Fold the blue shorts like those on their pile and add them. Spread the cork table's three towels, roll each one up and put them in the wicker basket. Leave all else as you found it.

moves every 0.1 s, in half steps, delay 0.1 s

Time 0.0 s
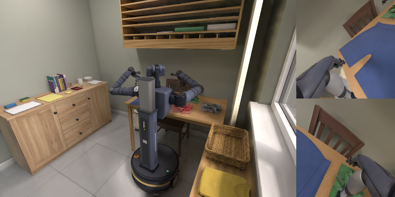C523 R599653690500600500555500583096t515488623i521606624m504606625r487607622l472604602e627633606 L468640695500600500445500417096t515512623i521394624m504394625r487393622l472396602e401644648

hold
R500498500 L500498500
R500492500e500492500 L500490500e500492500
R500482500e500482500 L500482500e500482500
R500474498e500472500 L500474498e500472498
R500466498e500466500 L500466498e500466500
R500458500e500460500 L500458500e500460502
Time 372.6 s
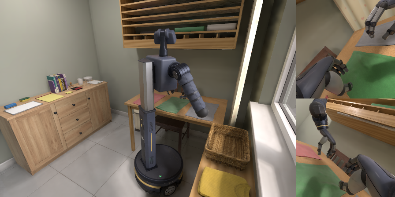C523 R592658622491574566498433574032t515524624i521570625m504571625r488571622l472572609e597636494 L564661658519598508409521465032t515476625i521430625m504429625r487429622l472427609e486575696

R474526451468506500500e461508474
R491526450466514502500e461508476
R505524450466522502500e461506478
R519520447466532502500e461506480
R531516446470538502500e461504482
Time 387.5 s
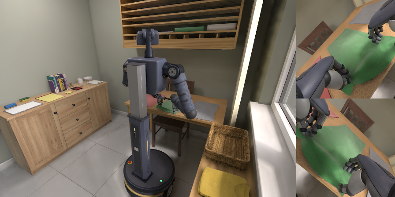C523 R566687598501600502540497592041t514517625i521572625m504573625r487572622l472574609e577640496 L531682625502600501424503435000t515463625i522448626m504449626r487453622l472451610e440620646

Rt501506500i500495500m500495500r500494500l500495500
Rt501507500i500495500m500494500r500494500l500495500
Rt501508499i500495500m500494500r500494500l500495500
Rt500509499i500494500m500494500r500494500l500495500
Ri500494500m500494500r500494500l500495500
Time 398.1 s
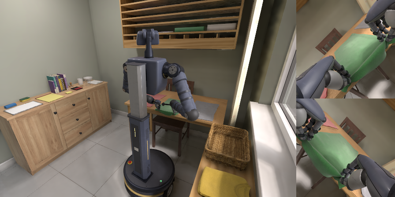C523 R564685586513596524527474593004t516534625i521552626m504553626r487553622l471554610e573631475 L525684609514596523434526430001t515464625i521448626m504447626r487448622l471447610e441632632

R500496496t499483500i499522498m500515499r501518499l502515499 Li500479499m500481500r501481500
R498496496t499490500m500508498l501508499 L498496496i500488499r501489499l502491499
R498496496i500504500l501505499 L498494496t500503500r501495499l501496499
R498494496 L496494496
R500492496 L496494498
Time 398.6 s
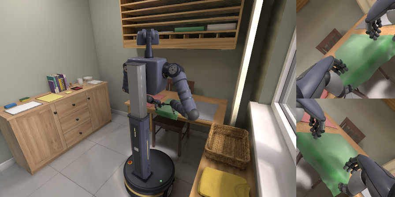C523 R564684585513596524527474593041t515519624i521575625m504574625r487574622l472576609e573630474 L525683608514596523434526430041t515481624i521426626m504425626r488425622l472424610e440632632

R500492496t500501500l500501500 L496492496
R498490496 L498490496
R498490496 L498488496
R500488498 L498488498
R500486498 L500488500
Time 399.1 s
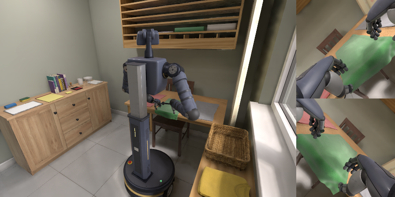C523 R564681584513596524527474593040t515519624i521574626m504574625r487574622l473577609e574629473 L524681607514596523434526430041t515481625i521425626m504425626r488425621l472423609e440632632

R500484500 L500486500
R500486500 L500484500
R500492500
hold
hold
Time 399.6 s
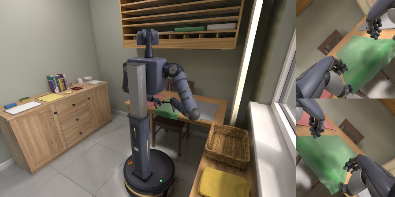C523 R564678584513596524527474593040t515519624i521574626m504574625r487574622l473577609e575629473 L524678607514596523434526430041t515481625i521425626m504425626r488425621l472423609e439632632

hold
hold
hold
L500498500
hold
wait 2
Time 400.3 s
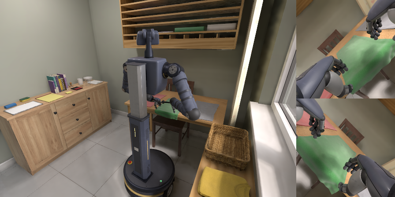C523 R564678584513596524527474593040t515519624i521574626m504574625r487574622l473577609e575629473 L524678607514596523434526430041t515481625i521425626m504425626r488425621l472423609e439632632

hold
R502500504 L502500504
R506500510 L506500510
R511500519 L511502519e507490516
R515502529 L517502529e509488522
R522502541498500500500 L524502541e509486524
R526502549 L528502549498500500500
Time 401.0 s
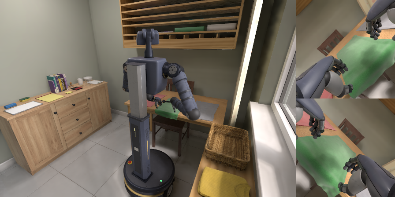C523 R566678588513596524527474592040t515519624i521574626m504574625r487574622l473577609e576630477 L526678611514596523434526430041t515481625i521425626m504425626r488425621l472423609e441630634

R531502557 L533502556
R535502562498500502500e529520561 L537504562
R540502570e531518568 L542504570498502502500
R542504576e528516573 L544502576
R546504580e526514577 L548502580
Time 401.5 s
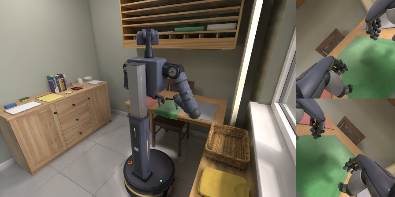C523 R575679604512597522528475593040t515519624i521574626m504574625r487574622l473577609e583636492 L535679627513597522433525430041t515481625i521425626m504425626r488425621l472423609e444626641

R546504584498500502500e524510581 L548504582
R548502586e522504585 L550502586498500500500
R548502588e520500585 L550502588
R548504586500500500500e518496583 L550504586
R548504584e516492583 L550504584498500500500
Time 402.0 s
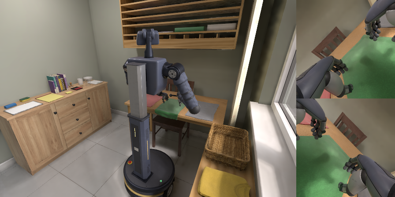C523 R588680627511597521528477593040t515519624i521574626m504574625r487574622l473577609e589638515 L549680649512597520433523430041t515481625i521425626m504425626r488425621l472423609e452620649

R546502582500502500500e514488581 L548502580
R542502578 L546502578
R540502572500500500500 L542502572500500500500
R537502566 L537500566e539484510
R533500558500500500500 L535502556e539484510
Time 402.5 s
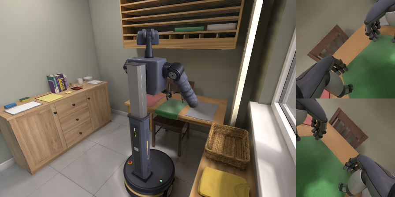C523 R600681649511597520528478593040t515520624i521574626m504574625r487574622l473577609e593635536 L562681671512597519433522429041t515481625i521425626m504425626r488425621l472423609e462616652

R528500549498500500500 L531502551500500500500
R522502541 L524502541
R518502533 L520498533
R511500521 L511500521500500500500
R507500512 L507500512
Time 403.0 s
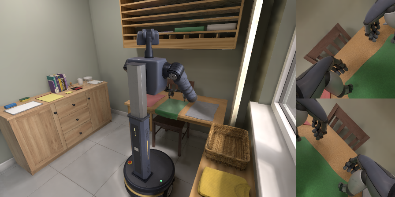C523 R607682662510598518528479594040t515520624i521574626m504574625r487574622l473577609e593630550 L570682684511598519433521429041t515481625i521425626m504425626r488425621l472423609e471613654

R504506506 L502506504
R502514500 L500514502
R500518500 L500520500
R500518500 L500518500
R500510502 L500510502
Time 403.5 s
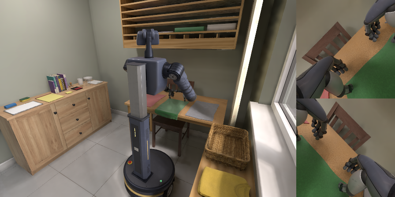C523 R608684664511598519528479594040t515520624i521574626m504575625r487574622l473577609e592629553 L571684686511598518433521429041t515481625i521425626m504425626r488425621l472423609e473614653

R500504504 L502504504
R504504510 L504504510
R507502516 L507502516
R511504521t501501500 L509504522
R513504523 L511504525t501498500
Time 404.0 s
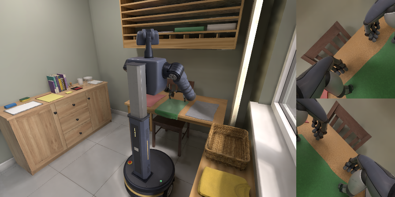C523 R609685665510598519528479594042t514518624i521574626m504574625r487574622l473577609e592628555 L571685687511598518432521429042t515482625i521425626m504425626r488425621l472423609e475614652

R511502523t501503500 L511502525
R511504523 L511502525t500496500
R511504521t501504500 L509504524
R509504518 L507504520t499496499
R507504514t500504500 L507502514
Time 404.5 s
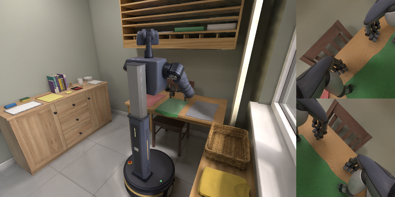C523 R611685671510598518528479594042t515517624i521574626m504574625r487574622l473577609e591624562 L574685693511598518433521429042t516482625i521425626m504425626r488425621l472423609e479613652

R504504510t500504500 L504504510
hold
R502504502
Rt500503500
L502502502
Rt500503500
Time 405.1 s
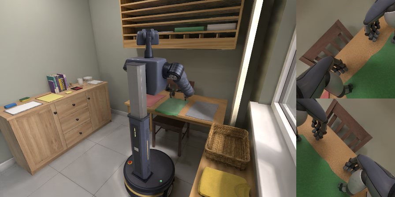C523 R612685673511598518528479594040t515519625i521574626m504575625r487574622l473577609e590623565 L575686695511598518433521429039t515480624i521425626m504425626r488425621l472423609e480612652

R502504502 L502502504
R504504504 L504502508
R504500506 L504498508t500500501e508490504
R504490504 L504488506
R502482502 L502482502
Rt500500499 L500486498
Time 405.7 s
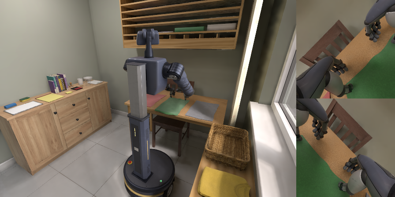C523 R613684674510598518528479594038t515522625i521574626m504574625r487574622l473577609e590622566 L576684697511598518433521429040t515480625i521425626m504425626r488425621l472423609e481611653

R500494498t500498500 Lt500501500
hold
hold
R494498492t500494500i500505500m500505501r500506500l500505500 L496498492t500505500i500496500m500496500r500495500l500495500
R487494481502500500500t500486500i500514500m500514501r500513500l500514500 L489494481502500498500t500513500i500487500m500487500r500487500l500487500
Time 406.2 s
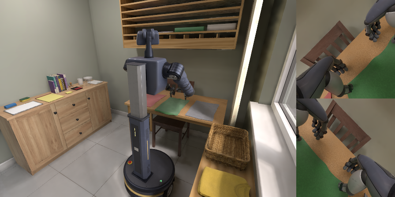C523 R613683674511598519528479594040t515520625i521574626m504575625r487575622l473577609e591622565 L576683696511598518433521429041t515481625i521425626m504425626r488425621l472423609e481610653

R485490471506500498500t500480500i500519500m500518501r500516501l500517498 L483490471504500498500t500519500i500481500m500483500r500481500l501485498
R482488467506500498500m500514500r500514500 L480488465504500498500m500485499
R478490463504500498500m500507499l500505498 L480490461506500498500l500494498
R474490457504500498500 L476492455506500498500
R472490451506500496500e503528438 L471490449506500496500e458510500
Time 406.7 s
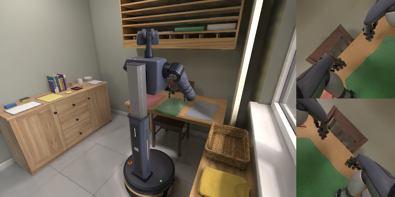C523 R608680665513597523528475593080t515499625i521594626m504594626r487594622l472595607e592629554 L571680687513596523433526430079t515500625i521406626m504406625r488406621l473408608e472613654

R467488446508500496500 L469488443506500496500
R463490440508500498500 L467488438506500496500
R461490436508500496500 L463492432506500496500
R458492430506500496500 L460492428508500496500e459516486
R454494426506500496500 L458494422508500496500e461516486
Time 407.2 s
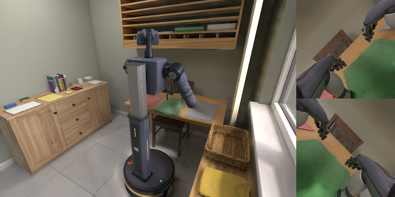C523 R598677649516594529527467590080t515499625i521594626m504594625r487594622l472595607e590637535 L562677671518594528435533432080t515501625i521406626m504405625r488405621l472405607e460617652

R452496422508500496500 L456496418508500496500e463520482
R450498418508500496500 L454498414508500498500e465524476
R450498416508500496500 L452500412508500498500e467524472
R448502415508500496500 L451502410508500496500e470526469
R446504415508498496500 L451504410508500496500e472528467
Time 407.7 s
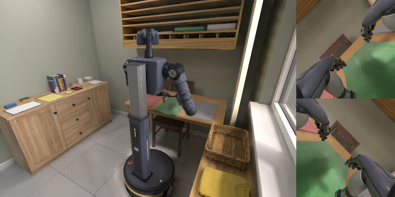C523 R585676628520591536526459588080t515499625i521594626m504594625r487594622l472595607e582641511 L549676648522591536436541435080t515501625i521406626m504405625r488405621l472405607e450622646

R448504415508498496500 L452504412508500496500e476528465
R448506417506500496500 L454506414508500498500e478526463
R450508418506502496500 L456508416506500498500e482526461
R452508424506500496500 L458508420506500496500e484526461
R454508428506500496500 L460508426506500496500e486524463
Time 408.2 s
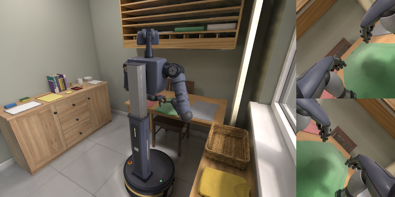C523 R571677605524587542524452585080t515499625i521594626m504594625r487594622l472595607e566639486 L536677625525587542438548438080t515501625i521406626m504405625r488405621l472405607e444630636

R459508434504500498500 L463508432506500498500e488522465
R463508442504500498500 L467508440e490520466
R467508450504500498500 L471506447504500498500e492516470
R474506459504500498500 L476506457
R485504477e465482482 L487504477502500500500
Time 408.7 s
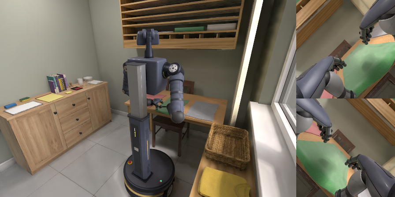C523 R561678589526585546522448583080t515499625i521594626m504594625r487594622l472595607e548631470 L527678608528585546439552440080t515501625i521406626m504405625r488405621l472405607e441635627

R496502492
hold
hold
L500500500
hold
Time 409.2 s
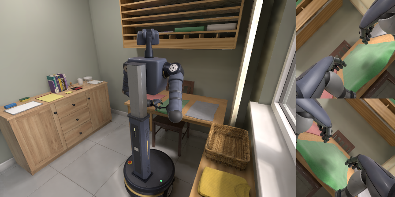C523 R560679587526584547522448582080t515499625i521594626m504594625r487594622l472595607e543628467 L526679607527584546439552440080t515501625i521406626m504405625r488405621l472405607e440636625

L498500498
R500500500
hold
hold
R504516496 L494518502
R510534492 L488534505
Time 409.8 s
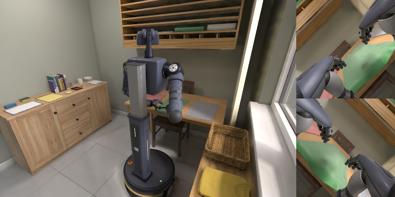C523 R560679587526584547522448582080t515499625i521594626m504594625r487594622l472595607e543628467 L526679606528584546439552440080t515501625i521406626m504405625r488405621l472405607e440636625

R508542496 L492540506
R504542504 L500540508
R507536512 L507534512
R511528517 L511526517
R513516521 L513514521e513496511
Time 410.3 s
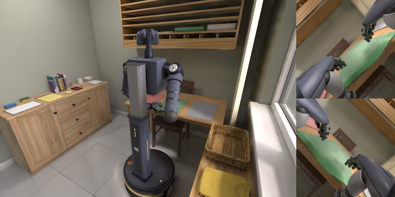C523 R562689587526584547522448582080t515499625i521594626m504594625r487594622l472595607e536630471 L525688608528584546439552440080t515501625i521406626m504405625r488405621l472405607e440637624

R511506521 L513506521
R509496518 L511496517
R509490512 L507490512
R506478508498500500500 L502480506498500500500
R502474504496500502500 L502474504496500502500
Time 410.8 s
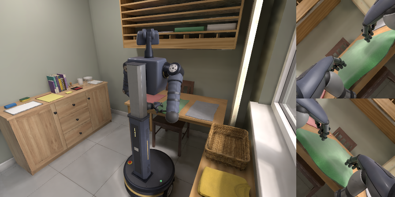C523 R565690592526584547522448582080t515499625i521594626m504594625r487594622l472595607e540634475 L528690613528584546439552440080t515501625i521406626m504405625r488405621l472405607e441636626

R502474502494500504500 L502474504494500504500
R502476504492500504500 L502478506492500504500
R504478508490502506500 L504480508490500506500
R507484512486500509500 L507484512486500509500
R509488516483498511500 L509486516483500511500
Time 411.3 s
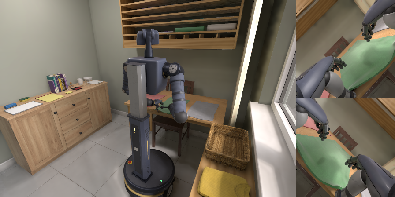C523 R566683593523588541524454585080t515499625i521594626m504594625r487594622l472595607e555634474 L529683614524588540437546437080t515501625i521406626m504405625r488405621l472405607e440633629

R509492516481500511500 L511490517483500511500e505486526
R504496510486500507500 L507494512488500507500
hold
R500498500
hold
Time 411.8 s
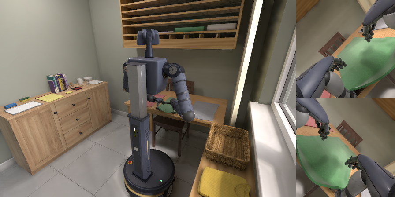C523 R567682596517594530527467590080t515499625i521594626m504594625r487594622l472595607e568636480 L530681617518594530434534432080t515501625i521406626m504405625r488405621l472405607e441631634

hold
hold
R500502498498500500500t500504500i500497500m500495500r500496500l500495502 L500502498498500500500t500497500i500503500m500506501r500505500l500505502
R500502494496500502500 L496504496496500502500
R500502494496500502500t500504500i500497500m500495500r500496500l500495502 L496504496496500502500i500503499m500505500r500505500l500505502
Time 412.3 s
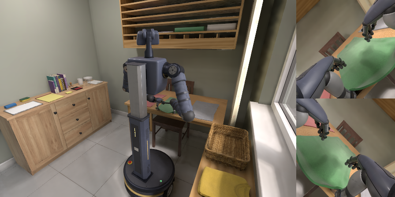C523 R567682596517594529527467591079t515500625i521593626m504593625r487594622l472594608e568635480 L530682617518594529435533432079t515500625i521406626m504407625r488406621l472406608e441631634

R500502496496500502500t500504500i500497500m500495500r500496500l500495501 L498504496496500502500t500498500i500503500m500505500r500505500l500505501
R500502496496500502500t500504500i500497500m500495500r500496500l500496500 L498502498496500502500t500497500i500504500m500505500r500505500l500504500
R498502496496500504500t500504500i500497500m500495500r500495500l500497500 L496502498494500502500i500505500m500505500r500505500l500503500
R498502496496500504500t500504500i500497500m500495500r500495500l500497500 L496502498494500502500t500498500i500504500m500505500r500505500l500503499
R500502496494500502500t500504500i500497500m500495500r500495500l500496500 L496502498496500502500t500497500i500505500m500505500r500505500l500504500
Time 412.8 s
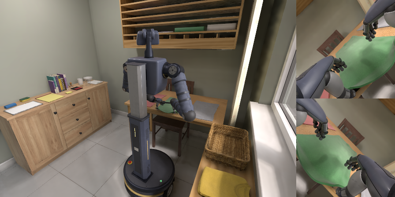C523 R567682594514596526527471592065t515506625i521588626m504585625r487587622l473585609e570635480 L529683616516596525434529431067t515496625i521413625m504416625r488415621l472415609e440631634

R500502496494500502500t500504500i500497500m500495500r500495500l500496500 L498502496496500502500i500505500m500505500r500505500l500504500
R500502496496500502500t500504500i500496500m500495500r500495500l500497500 L498502496496500504500t500497500i500505500m500505500r500505500l500505500
R500502496496500502500t500504500m500495500r500495500l500496500 L498502496496500504500t500497500i500505500m500505500r500505500l500505500
R500502496496500502500t500504500i500496500m500495500r500495500 L496502498496500502500t500497500i500505500m500505500r500505500l500504500
R498502496496500502500t500504500i500496500m500495500r500495500l500497500 L496502498494500502500t500497500i500505500m500505500r500505500l500505500
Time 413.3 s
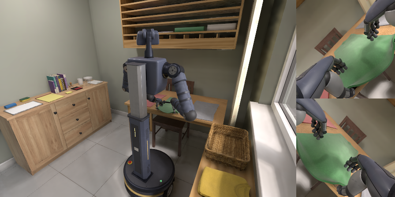C523 R567683593512597522528476593053t515512625i521583626m504577625r488579622l473580610e572635481 L528683615513597521433524430055t515492625i521420625m504423625r488423621l472422609e440630634

R498502496494500502500t500504500i500496500m500495500r500495500l500496500 L496502498494500502500t500496500i500505500m500505500r500505500l500505500
R500502496494500502500t500505500i500495500m500495500r500495500 L498500498496500502500t500496500i500505500m500505500r500505500l500505500
R500502496496500504500t500505500i500495500m500495500r500494500l500496500 L498500498496500502500t500495500i500505500m500505500r500505500l500505500
R500502496496500504500t500505500i501494500m500495500r500494500l500496500 L498502496496500502500t500495500i500505500m500505500r500505500l500505500
R500502496496500502500t499505500i501494500m500495500r500494500l500496500 L496502496496500502500t500494500i500505500m500506500r500505500l500505500
